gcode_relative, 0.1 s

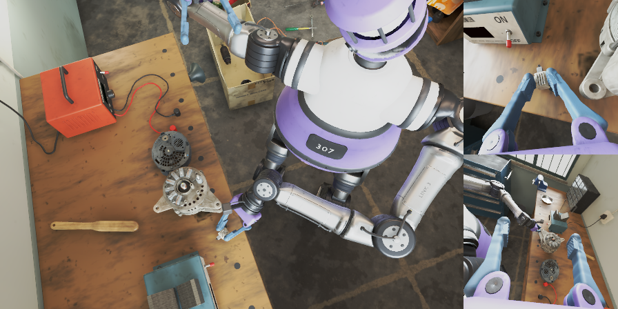R 191 -330 453, 71 58 -39, 65 -75 7, 100. L 510 -173 31, 68 -32 -66, -42 -91 0, 20. Camera 603 -54 977, -31 -20 -93, -43 90 -5

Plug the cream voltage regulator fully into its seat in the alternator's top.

T2 G91 G1 X-0.2 Y-0.4 Z6.7 A0.0 B0.0 C-1.5 S0.4
